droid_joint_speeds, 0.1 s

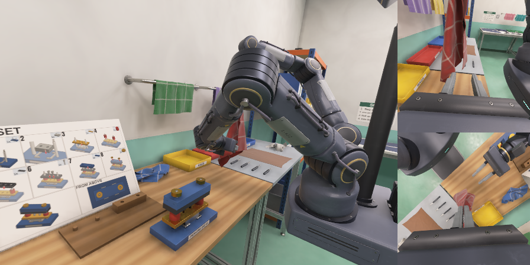R joints -12 35 42 64 -31 104 -96, 442 -23 387, -7 5 -100, 58 82 0, 2. L joints 50 44 48 112 28 46 -120, 422 82 187, 4 -95 -32, -100 -4 0, 37. Torso joints 513. Base. Camera 45 832 406, 58 -79 -20, -79 -60 9

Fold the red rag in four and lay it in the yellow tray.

[-0.03, 0.12, 0.09, -0.15, -0.11, 0.15, -0.57, 1.00, -0.05, 0.04, 0.00, 0.01, 0.01, -0.07, 0.00, 0.67, 0.000, 0.000, 0.000, 0.00]
